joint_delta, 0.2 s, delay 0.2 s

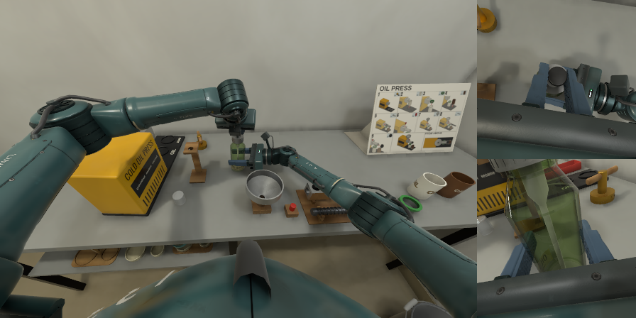R joints 54 14 -63 50 -41 52 -95, 587 53 60, 12 98 -17, 99 -12 0, 57. L joints 90 20 -86 93 -126 82 72, 584 34 186, 61 -1 -79, -3 -100 0, 22. Torso joints 375. Base. Head 3 43. Camera 111 5 488, 73 4 -68, 6 -100 0

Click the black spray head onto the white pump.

R495496499489497504489490 L501499501497502500498519 B500500500
